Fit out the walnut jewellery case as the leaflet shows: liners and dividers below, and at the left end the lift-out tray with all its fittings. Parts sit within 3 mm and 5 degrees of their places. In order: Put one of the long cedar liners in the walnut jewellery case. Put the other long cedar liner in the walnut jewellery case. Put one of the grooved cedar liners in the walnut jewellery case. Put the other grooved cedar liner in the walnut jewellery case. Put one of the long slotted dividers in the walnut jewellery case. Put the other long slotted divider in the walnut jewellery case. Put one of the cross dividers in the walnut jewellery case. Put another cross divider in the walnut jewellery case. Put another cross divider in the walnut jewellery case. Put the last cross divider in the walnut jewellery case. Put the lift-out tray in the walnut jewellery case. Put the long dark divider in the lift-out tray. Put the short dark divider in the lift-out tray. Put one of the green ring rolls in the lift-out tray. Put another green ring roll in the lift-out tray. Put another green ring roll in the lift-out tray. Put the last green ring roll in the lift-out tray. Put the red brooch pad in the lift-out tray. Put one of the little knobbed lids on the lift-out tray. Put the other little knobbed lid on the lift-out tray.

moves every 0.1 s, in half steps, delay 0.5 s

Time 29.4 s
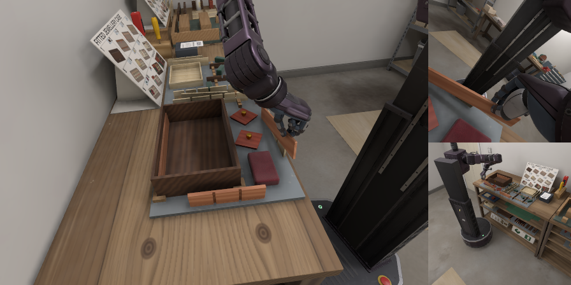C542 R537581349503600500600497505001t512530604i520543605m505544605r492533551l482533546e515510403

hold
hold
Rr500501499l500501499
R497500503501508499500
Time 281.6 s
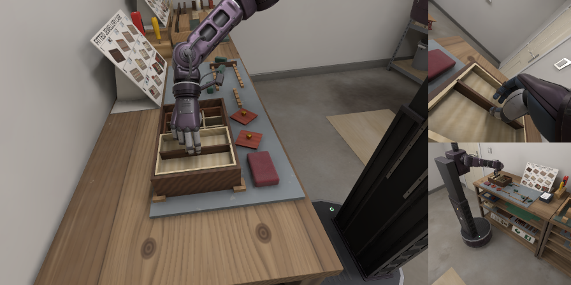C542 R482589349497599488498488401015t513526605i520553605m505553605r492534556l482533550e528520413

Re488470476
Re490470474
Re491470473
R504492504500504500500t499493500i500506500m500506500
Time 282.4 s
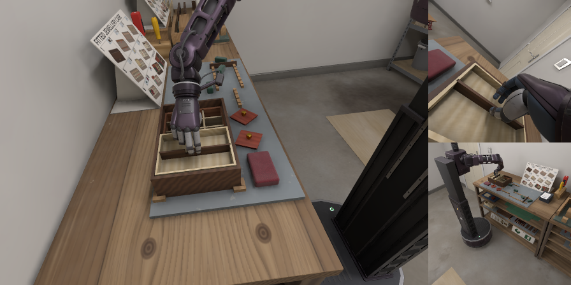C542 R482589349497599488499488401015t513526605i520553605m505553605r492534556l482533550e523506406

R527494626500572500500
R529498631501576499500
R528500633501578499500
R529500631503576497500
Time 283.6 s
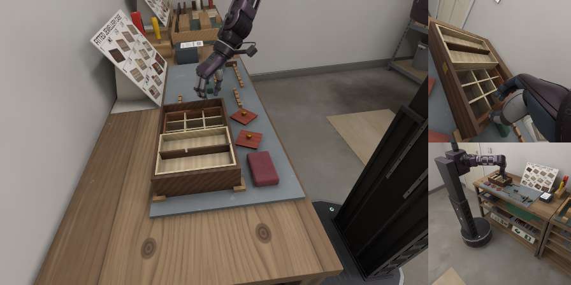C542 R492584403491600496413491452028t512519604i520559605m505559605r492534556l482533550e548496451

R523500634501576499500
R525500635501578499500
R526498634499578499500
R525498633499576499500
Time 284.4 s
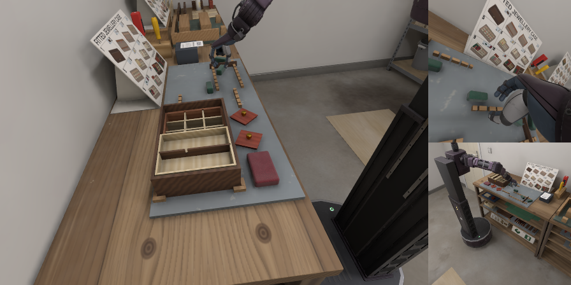C542 R502584456495600504414494551028t512519604i520559605m505559605r492534556l482533550e573501465

R516532600500558500500
R512556568501540499500
R504568534501520499500
R500560508
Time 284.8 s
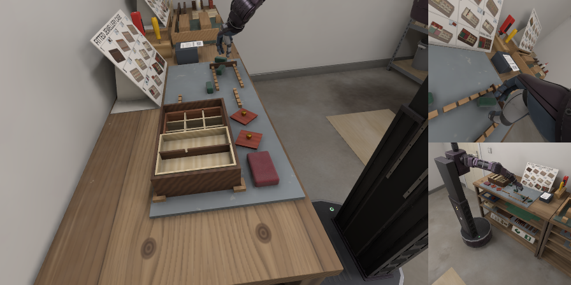C542 R507584483498600504451496587028t512519604i520559605m505559605r492534556l482533550e574501465

R499534496
hold
hold
hold
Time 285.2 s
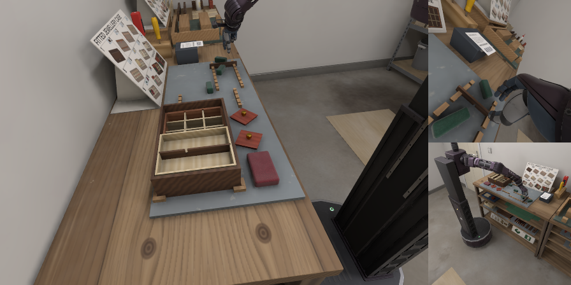C542 R511590503499600503489497599028t512519604i520559605m505559605r492534556l482533550e565505461

hold
hold
hold
hold
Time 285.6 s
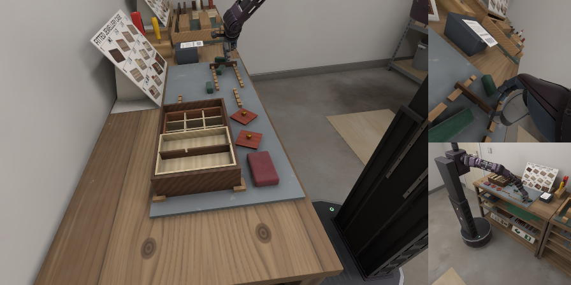C542 R510598505500600503491497600028t512519604i520559605m505559605r492534556l482533550e560511457

hold
R502498496
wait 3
R503514497t500505500i500495500m500496500
R503532497
R502536496t500505500i500494500m500496500
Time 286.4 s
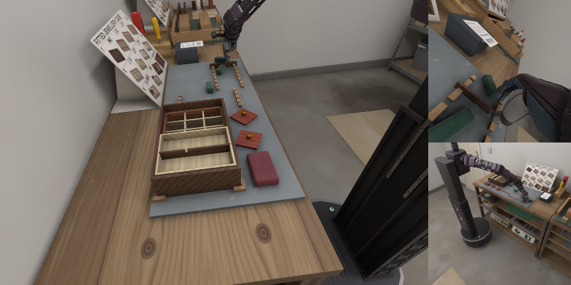C542 R510598505500600504491496600028t512519604i520559605m505559605r492534556l482533550e560511457

R502526496t500505500i500494500m500496500
R502512496i500494500m500496500
Rt500504500i500494500m500496500
Rt500505500i500494500m500496500
Rt500505500i500494500m500496500
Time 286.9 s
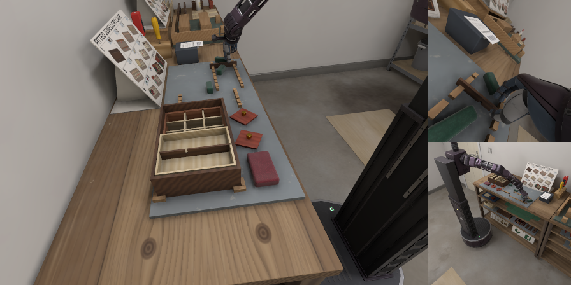C542 R511602505500600504491496600020t512523605i520555605m505556605r492534556l482533550e559513456

Rt500505500i499494499m500496500
Rt500505500i499498499m500495500
Rt500500499m500495500
R500494497t500500499m500495500
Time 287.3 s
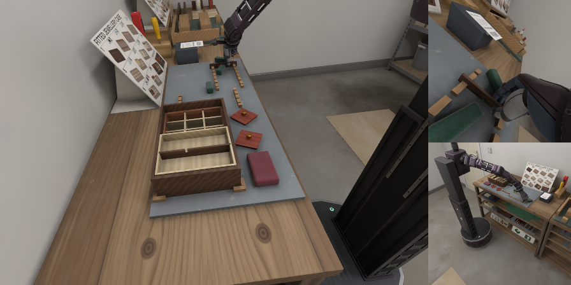C542 R511604504500600504491496600010t512527605i520548606m505552605r492534556l482533550e558516454

R500470497t501505498i499496499m500499499
R500440497t501508498r500500498l500500498
R503406497
R503388492t500506499m500499499r500500497l500500498
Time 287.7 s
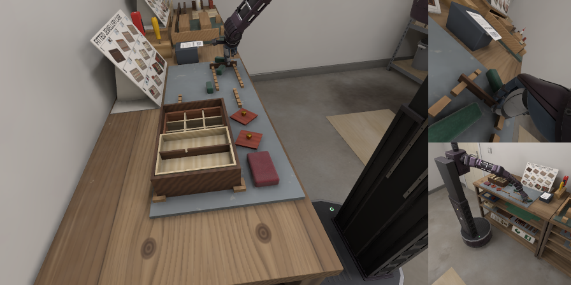C542 R511604504500600504491496600003t512531605i520546606m505547605r492534556l482533550e558516454

R496392466500492500500m500497499l500500498
R487412433500480500500r500500498
R478448400500470497500
R472478379500466497500e507484505
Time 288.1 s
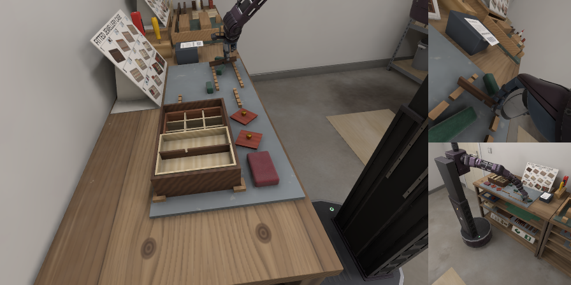C542 R510597504500600504491496600002t512532604i520545606m505547605r492534555l482533549e560512457

R468496369500462497500e489490497
R470500367499462499500
R471500369500462497500
R471500366500462497500
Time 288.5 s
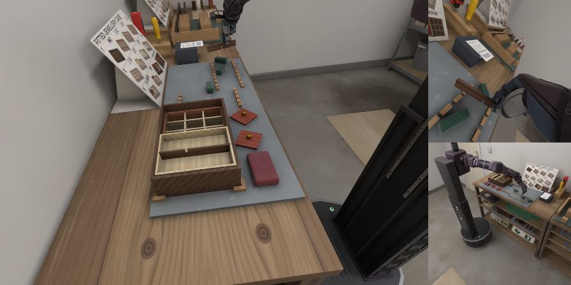C542 R509578497499600504483496598002t512532605i520545606m506547606r492534552l482533547e570501464

R470500367500462497500
R471500369499464499500
R472500370499464499500e445502470
R471500369499462499500e439500464
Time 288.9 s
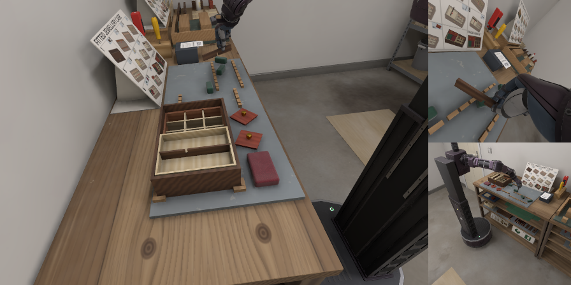C542 R503577472500600504460496591002t512532605i520545606m506547606r492534552l482533547e570499464

R469498370501462499500
R471498369501462499500
R471498369501462499500
R472500370500462497500e436506440
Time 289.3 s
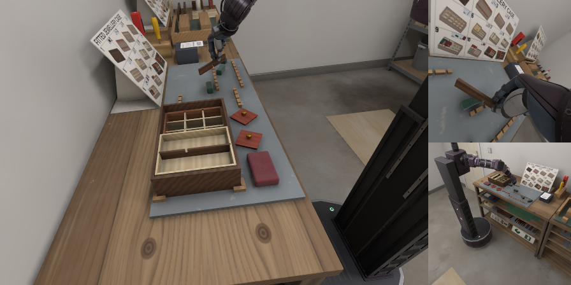C542 R497577447500600505438496578002t512532605i520545606m506547606r492534552l482533547e562500460

R471500369501462499500e435504432
R471498369500464500500e440500433
R472500370500464500500e446506430
R472498370501462499500e449506425
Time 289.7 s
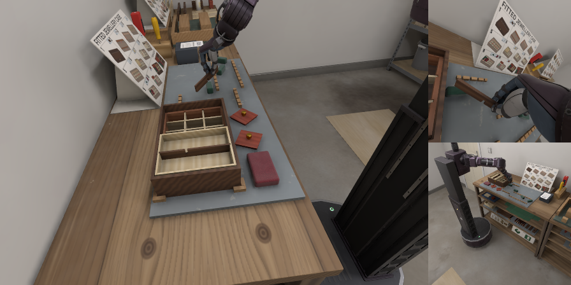C542 R491577422500600506420497560002t512532605i520545606m506547606r492534552l482533547e550501452

R472498370501462499500e453506420
R472498370501462499500e458506416
R473500374500464500500e463502417
R476502383501466501500
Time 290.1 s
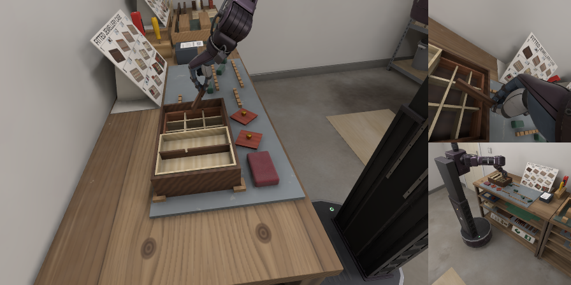C542 R486577396500600506408497538002t512532605i520545606m506547606r492534552l482533547e537502439

R482506407501474501500
R490514436500482500500
R496514466
R499506487499496501500
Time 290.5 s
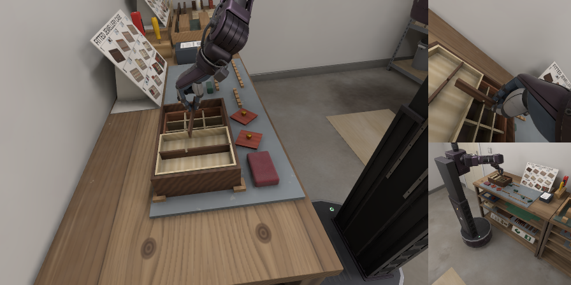C542 R480577371499600508401498514002t512532605i520545606m506547606r492534552l482533547e528503423

hold
hold
hold
R501498499
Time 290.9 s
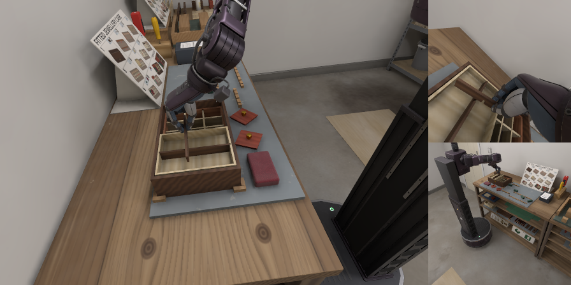C542 R476579355498600508400498498002t512532605i520545606m506547606r492534552l482533547e523505410

hold
Rt502505499i500497499m499497498r500501499l500501500
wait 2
R501502499493504498500
R501506501487508498500
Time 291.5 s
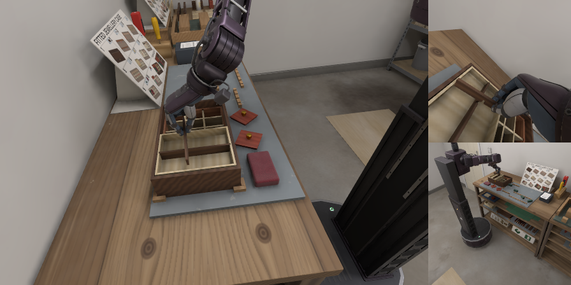C542 R476580354498600507400498497002t512532605i520545606m506547606r492534552l482533547e523506409

R501510501
R501512499500502500500
R502512496507500502500
R502512493508500500500
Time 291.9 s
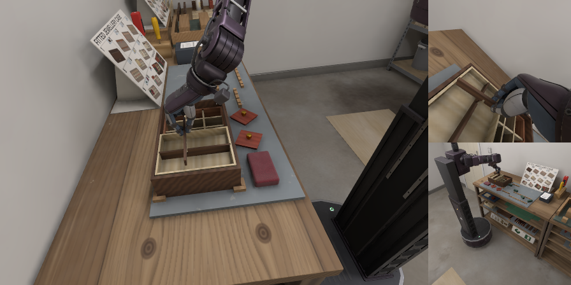C542 R476580354498600507400498497002t513531605i521545606m505546605r492535551l482534547e523506409

R503512492503500500500
R503512494497500500500
R503508497
R503504500
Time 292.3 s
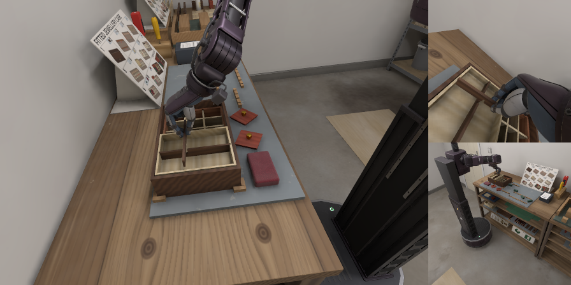C542 R476582355499600503400499500002t513531605i521545606m505546605r492535551l482534547e524508410

R503502500t500506498m500498499
R503502500
R501504499497500500500
R501506499493500498500
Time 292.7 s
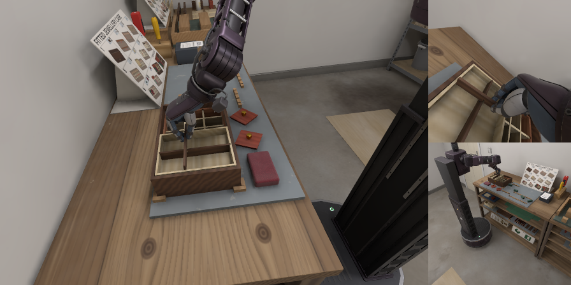C542 R476585354499600504400499500002t513531605i521545606m505546605r492535551l482534547e524509408

R501508499492502494500
R500508500492502491500e499498499
R500508500495500488500
R499506499498500489500
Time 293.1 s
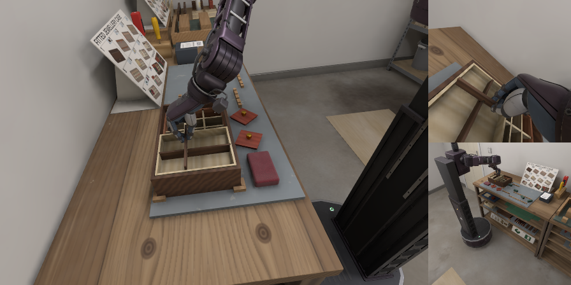C542 R476585354499600504400499500002t512532605i521545606m505546605r492535551l482534547e524510408

R499506499500500492500
R499502499
R499500499
R499500499
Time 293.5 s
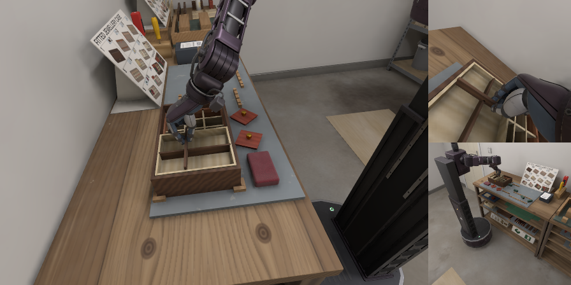C542 R476587354503600498400503501002t512532605i521545606m505547605r492535551l482534547e524511409

R497500497
R497500497
R499500496500500506500
R500500497501500510500
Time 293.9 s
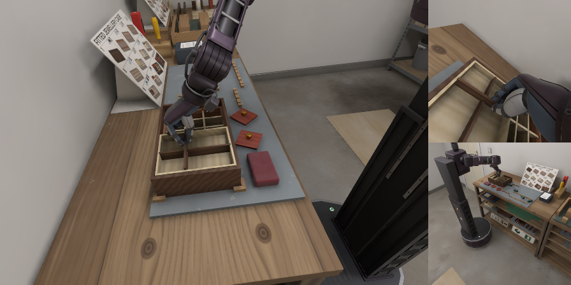C542 R475588354508600498400508501002t512532605i521545606m505547605r492535551l482534547e524510408

R507502499501500513500
R513504499501500513500
R511504498
R507502499501500504500
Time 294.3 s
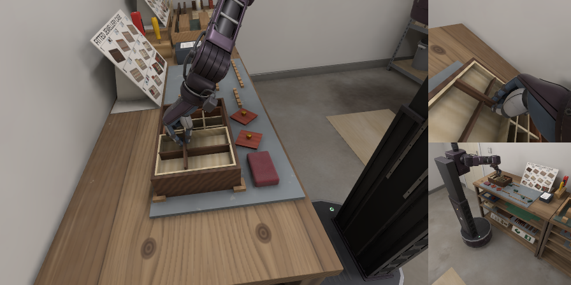C542 R474588354508600498400508501002t512532605i521545606m505547605r492535551l482534547e524511407

hold
hold
hold
hold
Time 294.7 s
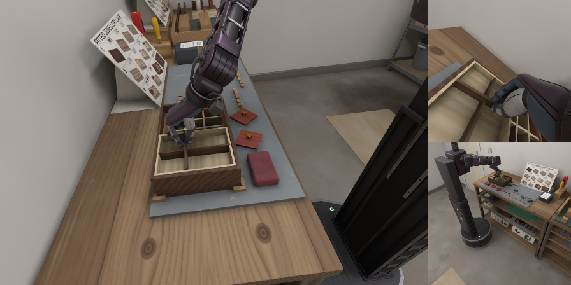C542 R475589354500600498400500501002t512532605i521545606m505547605r492535551l482534547e524512408

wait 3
R503504497
R503508497497500500500
R501510499494500500500
R501508501494500500500
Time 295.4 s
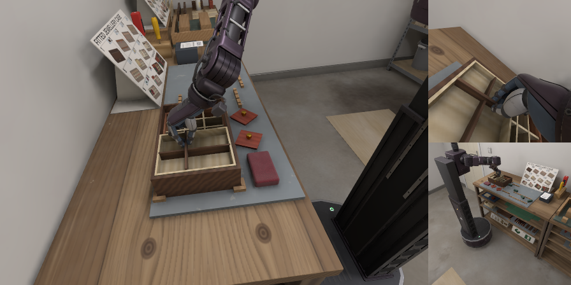C542 R476589354499600499400499501002t512532605i521545606m505547605r492535551l482534547e525513409

R503504500494500500500
hold
hold
hold
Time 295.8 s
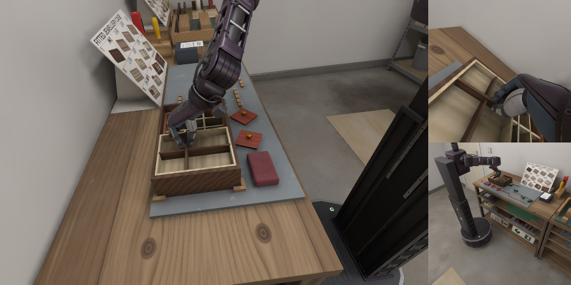C542 R476591354499600497400499501002t512532605i521545606m505547605r492535551l482534547e525514409

Rt500503499i499498499m500499499
Rt501500500i500500501m500500501
Rt500498500i500502500m500502500
Rt500496500i500505500m500504500
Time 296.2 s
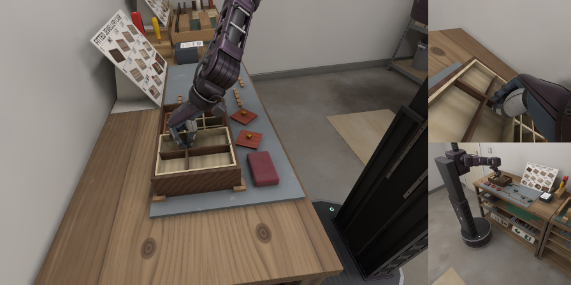C542 R476591354499600495400500501002t512532605i520545606m505547605r492535551l482534547e525514410

Rt500490499i500511499m500511499r500500501l500500501
Rt500479500i500519500m500520500r500500502
Rt500481500i500520499m500518500
Rr500500502l500500501
Rl500500501
Ri499502500r500500502l500500501
Rt501499500
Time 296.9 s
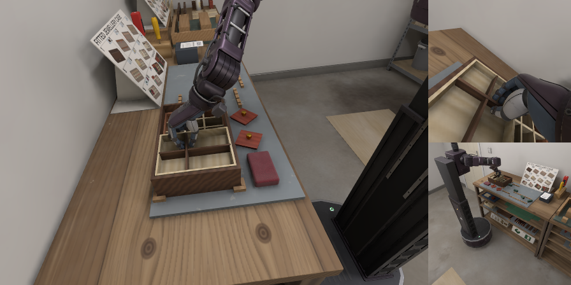C542 R476591354500600495400500501016t512525605i521553606m505555605r492535552l482534547e525514410

Rl500500501
R501484501r500499501l501499501
R503458509
R501450537503498500500e503458541
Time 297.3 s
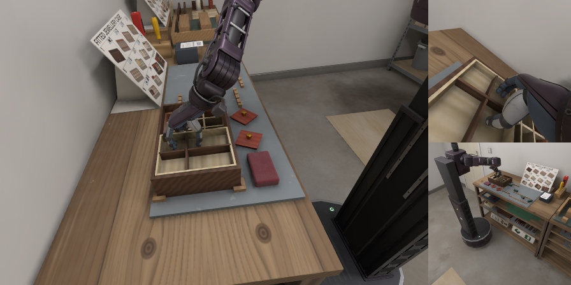C542 R476591354500600495400500501048t512509605i520570605m505570605r492535554l482534548e525514410

R503464577503496500500e513464564
R502484610503494500500e527470584
R502496629503494500500e540476596
R502498635504494499500e543480588
R502498635504494499500e549478585
